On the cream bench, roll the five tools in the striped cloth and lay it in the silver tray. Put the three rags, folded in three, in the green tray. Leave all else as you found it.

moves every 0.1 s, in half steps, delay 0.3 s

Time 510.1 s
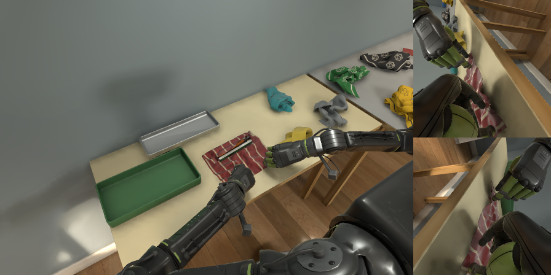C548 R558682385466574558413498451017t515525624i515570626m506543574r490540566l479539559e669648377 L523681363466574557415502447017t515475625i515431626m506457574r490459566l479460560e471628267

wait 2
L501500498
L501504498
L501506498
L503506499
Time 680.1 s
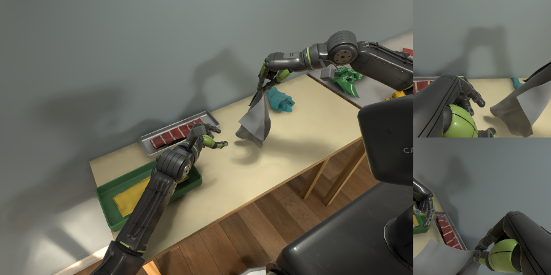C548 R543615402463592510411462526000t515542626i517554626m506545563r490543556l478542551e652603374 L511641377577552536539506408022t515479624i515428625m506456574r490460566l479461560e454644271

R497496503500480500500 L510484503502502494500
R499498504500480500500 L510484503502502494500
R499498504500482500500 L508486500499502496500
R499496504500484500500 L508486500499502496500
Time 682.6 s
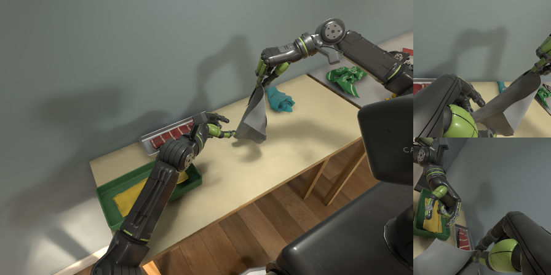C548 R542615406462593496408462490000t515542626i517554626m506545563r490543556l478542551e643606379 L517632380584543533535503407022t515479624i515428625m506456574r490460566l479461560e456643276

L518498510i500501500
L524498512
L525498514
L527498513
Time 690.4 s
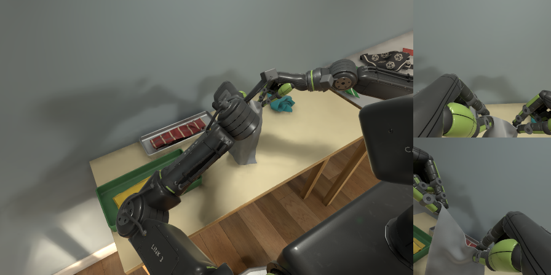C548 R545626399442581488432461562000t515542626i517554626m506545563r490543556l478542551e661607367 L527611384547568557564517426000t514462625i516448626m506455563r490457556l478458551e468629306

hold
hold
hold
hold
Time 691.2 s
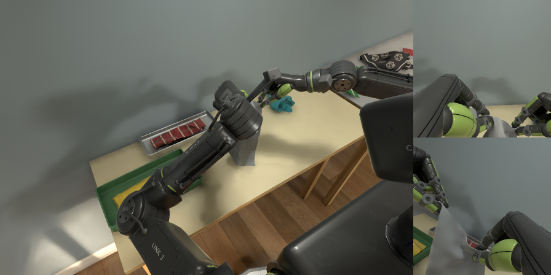C548 R544626398442580487433462563000t515542626i517554626m506545563r490543556l478542551e661606367 L527610384546568557565518426000t514462625i516448626m506455563r490457556l478458551e468628306

L499498497
hold
hold
hold
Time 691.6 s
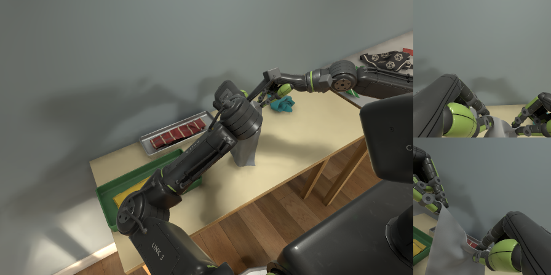C548 R544626398442580487433462563000t515542626i517554626m506545563r490543556l478542551e661606367 L527610384546568557565518426000t514462625i516448626m506455563r490457556l478458551e468628306

hold
hold
hold
hold
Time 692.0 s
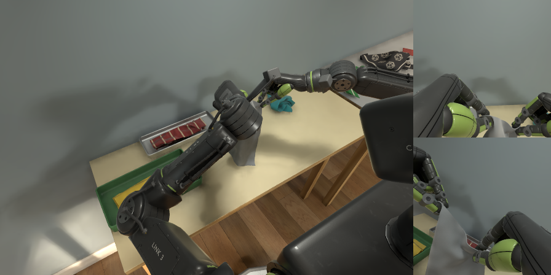C548 R544626398442580487433462563000t515542626i517554626m506545563r490543556l478542551e661606367 L527610384546568557565518426000t514462625i516448626m506455563r490457556l478458551e468628306

hold
hold
hold
hold
hold
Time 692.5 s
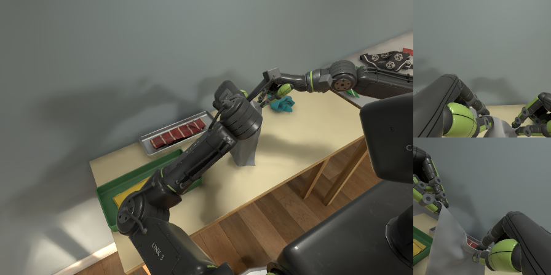C548 R544626398442580487433462563000t515542626i517554626m506545563r490543556l478542551e661606367 L527610384546568557565518426000t514462625i516448626m506455563r490457556l478458551e468628306

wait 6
Rt501509497i501490497m500500502r500500501l500499501
Rt500494499i499503499m500499506r500499504
Rt500483499i498515499m500497508r500498508l501497506
Rt500481498i498519499m500499508r500499505l501498507
Rt500484499m500500505
Rt500493500i500506500m500500502r500500502
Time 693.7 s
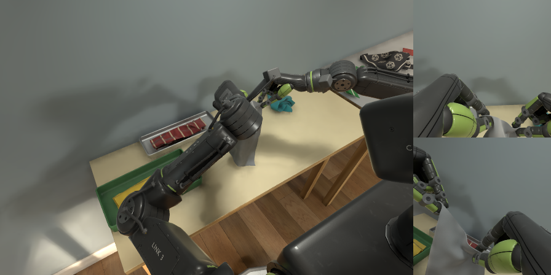C548 R544626398442580487433462563000t515540626i517554626m506545565r490542557l478541552e661606367 L527610384546568557565518426000t514462625i516448626m506455563r490457556l478458551e468628306

Rm500500502l500500502
Rl500500501
Rr500500502
hold
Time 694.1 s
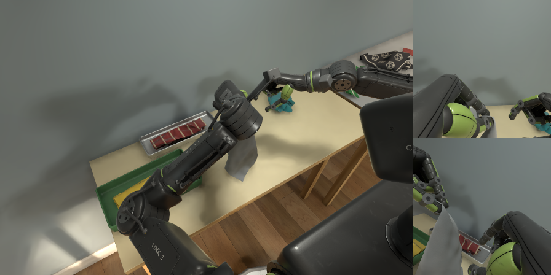C548 R544626398442580487433461563021t515522624i515572625m506543573r490541564l479539559e661606367 L527610384546568557565518426000t514462625i516448626m506455563r490457556l478458551e468628306

Rr500499501
hold
hold
hold
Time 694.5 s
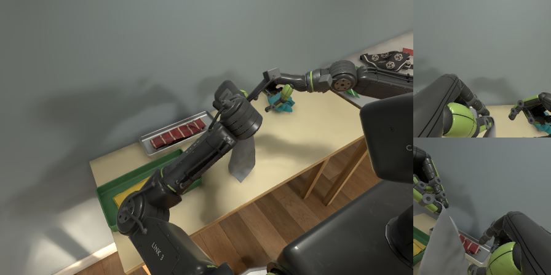C548 R544626398442580487433462563021t515522625i515572625m506543574r490541566l479539560e661606367 L527610384546568557565518426000t514462625i516448626m506455563r490457556l478458551e468628306

R505494497
R512488502
R520480504
R522478505
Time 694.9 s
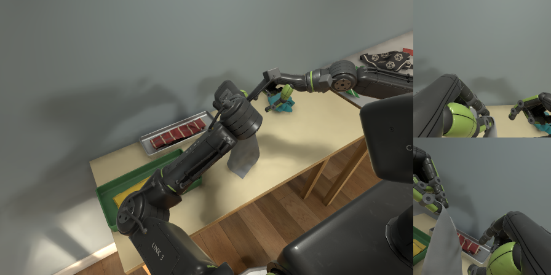C548 R544626398442580487433462563021t515522625i515572625m506543574r490540566l479539560e661606367 L527610384546568557565518426000t514462625i516448626m506455563r490457556l478458551e468628306

R520482504
R513490500
R507498498497500501500
R504504495495502503500
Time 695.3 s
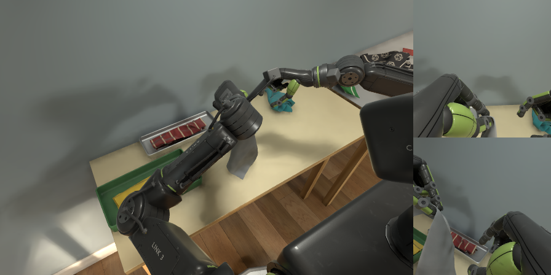C548 R549622400442580487433461563021t515522625i515572625m506543574r490540566l479539560e664604365 L527610384546568557565518426000t514462625i516448626m506455563r490457556l478458551e468628306

R504510495492502504500
R504514495491502503500
R503516497488504505500
R503518497488506505500
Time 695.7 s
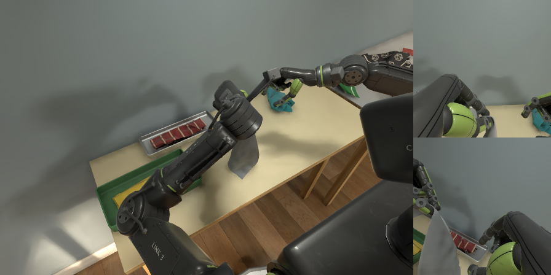C548 R550622400441579486434462565021t515522625i515572625m506543574r490540566l479539560e665603364 L527610384546568557565518426000t514462625i516448626m506455563r490457556l478458551e468628306

R501522496486506506500
R501526496484504505500
R501526498484504505500
R501528498483506507500
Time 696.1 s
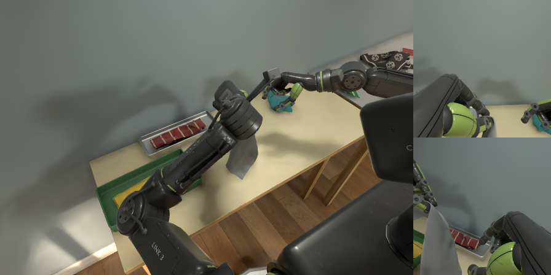C548 R551626400438576481437465570021t515522625i515572625m506543574r490540566l479539560e667604363 L527610384546568557565518426000t514462625i516448626m506455563r490457556l478458551e468628306

R501528496483506507500
R501528496483504507500
R501528496483504507500
R501528496483504507500
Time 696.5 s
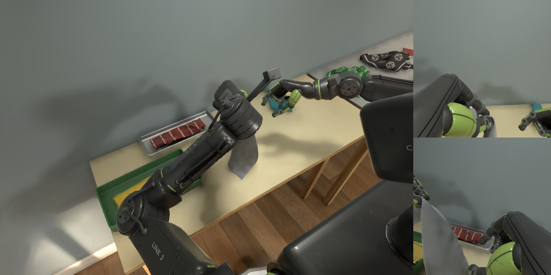C548 R552633399433569474442473577021t515522625i515572625m506543574r490540566l479539560e667605362 L527610384546568557565518426000t514462625i516448626m506455563r490457556l478458551e468628306

R501528498483504507500
R501528498485504508500
R499526496485502508500
R499524496486502506500
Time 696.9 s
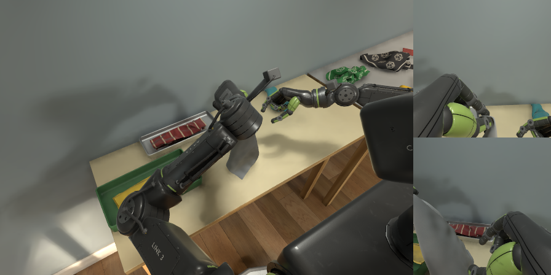C548 R552639399429562468445479581021t515522625i515572625m506543574r490540566l479539560e667607361 L527610384546568557565518426000t514462625i516448626m506455563r490457556l478458551e468628306

R497524495487502507500
R495526494487502507500
R492528491487500507500
R490526491487500507500
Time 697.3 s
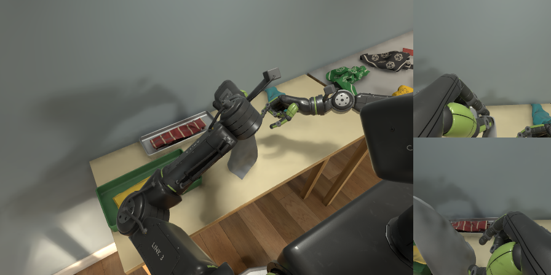C548 R552646399424553462448487585021t515522625i515572625m506543574r490540566l479539560e667611361 L527610384546568557565518426000t514462625i516448626m506455563r490457556l478458551e468628306

R490528491486500506500
R490526493486500506500
R492524493490500505500
R492520491492500504500
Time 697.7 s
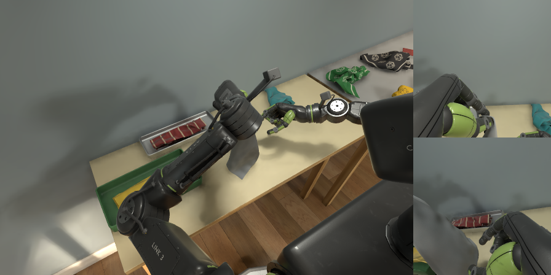C548 R550652397422546457449493586021t515522625i515572625m506543574r490540566l479539560e665617361 L527610384546568557565518426000t514462625i516448626m506455563r490457556l478458551e468628306

R494514494492500504500
R495510494495498503500
R497504497497500501500
hold
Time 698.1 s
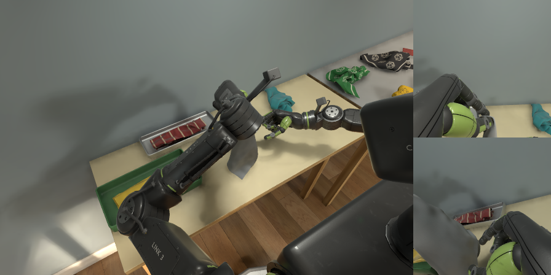C548 R549658396420539454449499586021t515522625i515572625m506543574r490540566l479539560e663623360 L527610384546568557565518426000t514462625i516448626m506455563r490457556l478458551e468628306

hold
hold
hold
hold
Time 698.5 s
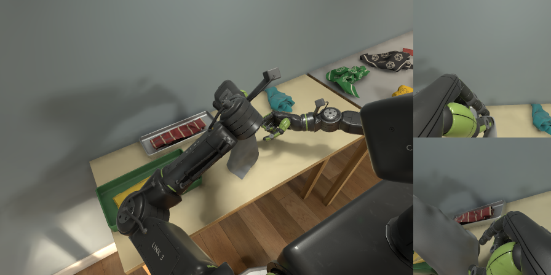C548 R548659396420537453449500586021t515522625i515572625m506543574r490540566l479539560e663625360 L527610384546568557565518426000t514462625i516448626m506455563r490457556l478458551e468628306

hold
hold
hold
hold
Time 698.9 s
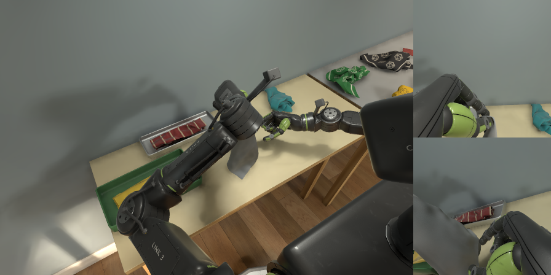C548 R548659396420537453449500586021t515522625i515572625m506543574r490540566l479539560e663625360 L527610384546568557565518426000t514462625i516448626m506455563r490457556l478458551e468628306

hold
hold
hold
hold
hold
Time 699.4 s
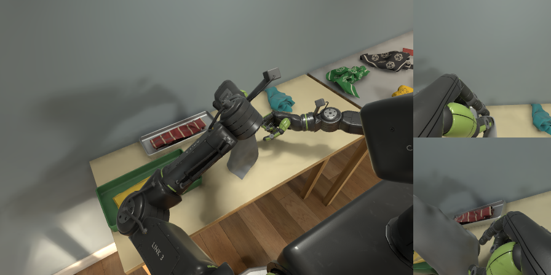C548 R548659396420537453449500586021t515522625i515572625m506543574r490540566l479539560e663625360 L527610384546568557565518426000t514462625i516448626m506455563r490457556l478458551e468628306

hold
R499498497500498500500 L499496497499502502500
R499496497501496498500 L497494497499506502500
R500494500501494498500 L495492496497512503500
R499496502503494499500 L495492496496516505500
R499496502503492499500 L495490496498520506500
R499494502501490496500 L495490496498524508500
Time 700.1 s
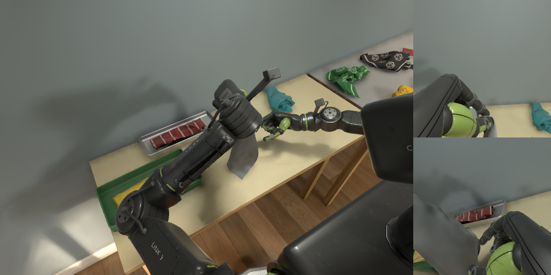C548 R548659396421538452448500585021t515522625i515572625m506543574r490540566l479539560e662625361 L527610384546569556563519425000t514462625i516448626m506455563r490457556l478458551e468628306

R497492501501490496500 L492488498498524508500
R497494501503490499500 L492488498498524508500
R497494501503490499500 L495490496498524508500
R499494502503490497500 L495490496498524508500
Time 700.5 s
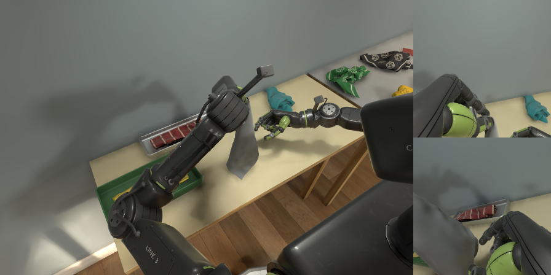C548 R548658396425539447443500582021t515522625i515572625m506543574r490540566l479539560e661625362 L526608384550573547550519416000t514462625i517448626m506455563r490457556l478458551e464625304

R500494500503488497500 L495490496498524508500
R497494501503488499500 L495490496500524508500
R497494501501490498500 L495492496500524506500
R497494501501490498500 L495492496500524506500
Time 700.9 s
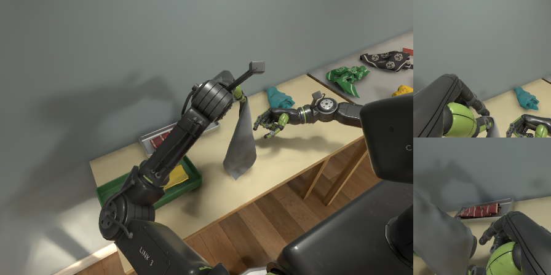C548 R548658397430542442437500577021t515522625i515572625m506543574r490540566l479539560e659625364 L525607383553577536533520408000t514462625i517448626m506455563r490457556l478458551e461622303

R498496499503490499500 L495494496502524507500
R496496499503490499500 L497496497502522507500
R497494501503490499500 L497498497502522507500
R498494499503490499500 L496496499505524506500
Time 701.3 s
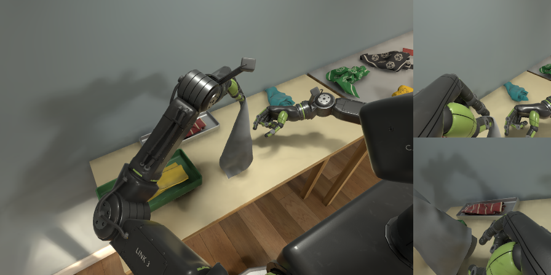C548 R548657398435543438431500572021t515522625i515572625m506543574r490540566l479539560e656626365 L524606383554580526517521404000t514462625i517448626m506455563r490457556l478458551e460620302

R496494499503490499500 L497496497505524506500
R496496499503490497500 L497496497502522507500
R498496499503490497500 L497496497502522507500
R496494499503490499500 L497496497504524508500
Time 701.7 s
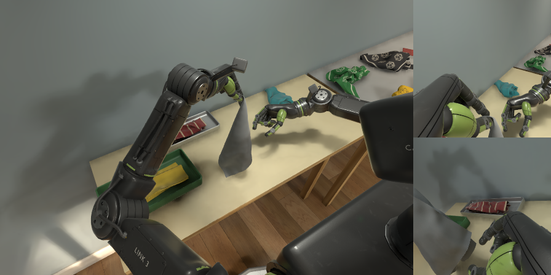C548 R548657398440545433426500567021t515522625i515572625m506543574r490540566l479539560e653627367 L523605382554582518498523403000t514462625i517448626m506455563r490457556l478458551e459619302

R496496499501490498500 L497496495505524506500
R496496499503490499500 L497496497505524506500
R496496499503490499500 L497496497504524508500
R496496499503490499500 L499496497504524508500
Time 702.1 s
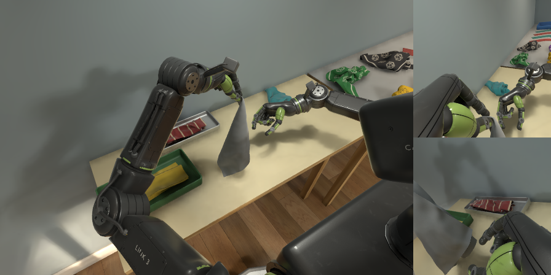C548 R547656398447547429420500560021t515522625i515572625m506543574r490540566l479539560e650627369 L523605382551585510477524406000t514462625i517448626m506455563r490457556l478458551e460617304

R496494499503490499500 L499496496505522506500
R494494498503490499500 L499496496505522506500
R495496496503490499500 L497496497506524508500
R497496497503490499500 L497498497506524508500
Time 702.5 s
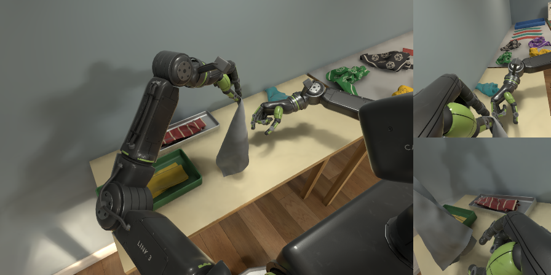C548 R547656398453548426416500554021t515522625i515572625m506543574r490540566l479539560e646628371 L522605382548588503459525412000t514462625i517448626m506455563r490457556l478458551e462615306

R494496498503490499500e481496513 L499498496506524506500
R494496498503490499500 L499496496506524506500
R495494496502490501500 L499496496505524506500
R495494496502490501500 L499496497506524506500
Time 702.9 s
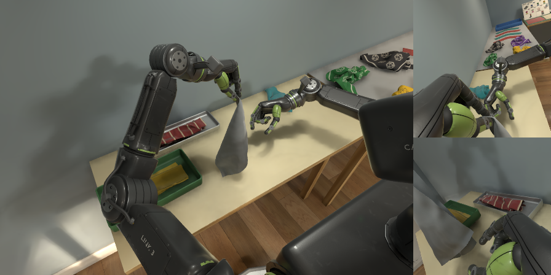C548 R546656398459550423412500547021t515522625i515572625m506543574r490540566l479539560e642628373 L522605382543590498443526422000t514462625i517449626m506455563r490457556l478458551e464613309

R495496496503490499500 L499496497506524506500
R494496498503490499500 L499496496506524506500
R495496496503490499500 L499498496509524505500
R495498496503492499500 L499498496509522505500e511482512
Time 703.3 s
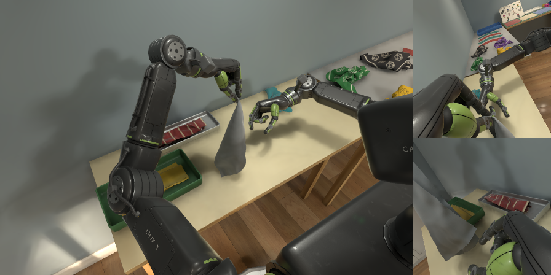C548 R545655398465551421408500540021t515522625i515572625m506543574r490540566l479539560e638628375 L521604381538592495428526435000t514462625i517449626m506455563r490457556l478458551e467611312

R495496496502492501500 L499498496506520506500
R495496496502494501500 L499496496505518504500
R497498497501496498500 L499498496503514503500
R497498497501496498500 L499498497504508501500
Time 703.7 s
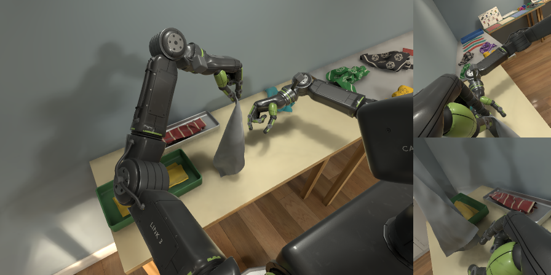C548 R545655398471552420406500534021t515522625i515572625m506543574r490540566l479539560e635627377 L521604381534594494418526449000t514462625i517449626m506455563r490457556l478458551e470608315

L499498497502504501500
hold
hold
L501498496
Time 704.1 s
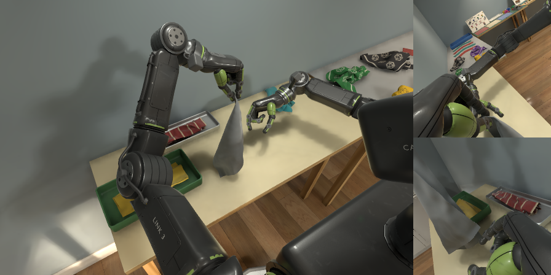C548 R544655398475553419405501530021t515522625i515572625m506543574r490540566l479539560e632627378 L521604381530595493412525461000t515462625i517449626m506455563r490457556l478458551e472606316

hold
hold
hold
hold
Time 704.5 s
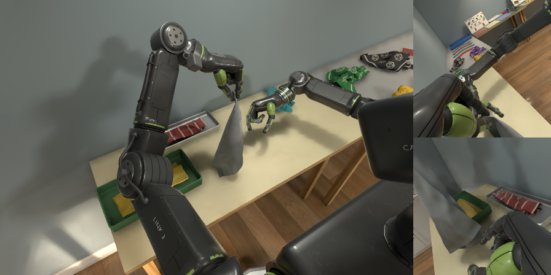C548 R544655398475553419404501529021t515522625i515572625m506543574r490540566l479539560e632627378 L521604381530595493411525461000t515462625i517449626m506455563r490457556l478458551e472605316

hold
hold
hold
hold
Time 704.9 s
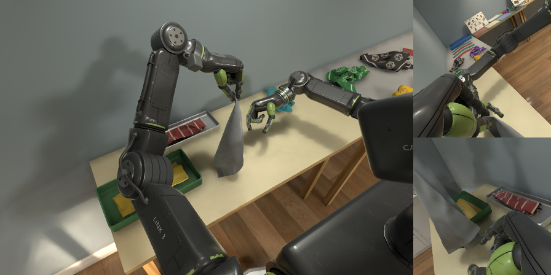C548 R544655398475553419404501529021t515522625i515572625m506543574r490540566l479539560e632627378 L521604381530595493411525461000t515462625i517449626m506455563r490457556l478458551e472605316

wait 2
R498496499502498501500
R496494501
R493494502502496501500
R492494504503494499500
R490492505504492499500
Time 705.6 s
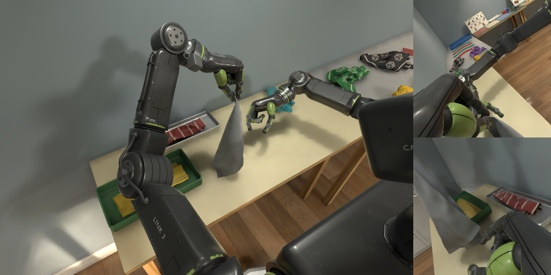C548 R544655398476553419404500529021t515522625i515572625m506543574r490540566l479539560e631627378 L521604381530595493411525461000t515462625i517449626m506455563r490457556l478458551e472605316

R488490505504490499500
R488490505505490497500
R488492505505490497500
R488492505504490499500
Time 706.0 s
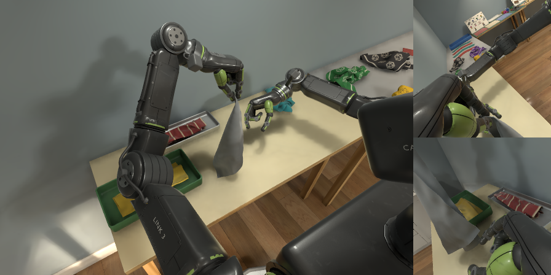C548 R542654399478555419403500526021t515522625i515572625m506543574r490540566l479539560e627626379 L521604381530595493411525461000t515462625i517449626m506455563r490457556l478458551e472605316

R488490505506490500500
R487490502506490500500
R487490502506490500500
R487492500504490499500
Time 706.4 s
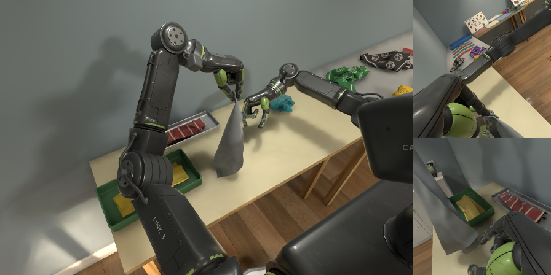C548 R540653401486558420402500517021t515522625i515572625m506543574r490540566l479539560e620624381 L521604381530595493411525461000t515462625i517449626m506455563r490457556l478458551e472605316

R487492500504490499500
R488494498506492500500
R488492498506492500500
R488492498504490499500
